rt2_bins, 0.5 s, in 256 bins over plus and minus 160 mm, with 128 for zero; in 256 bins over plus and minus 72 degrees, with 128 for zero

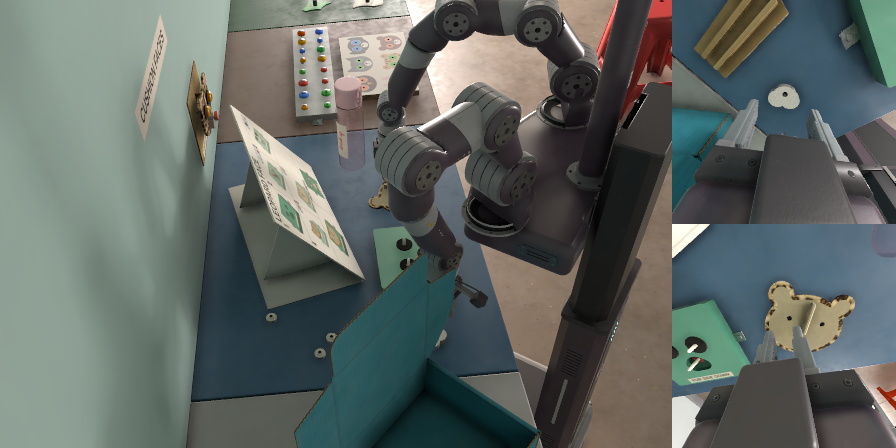R 418 -16 88, 0 0 -100, 57 -82 0, 26. L 110 320 69, 1 0 -100, -20 -98 0, 71. Base. Camera -261 1121 1229, 44 -57 -70, -83 -56 -6

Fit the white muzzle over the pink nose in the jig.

0 128 128 128 128 128 128 185 127 128 109 128 128 127 63 128 128 128
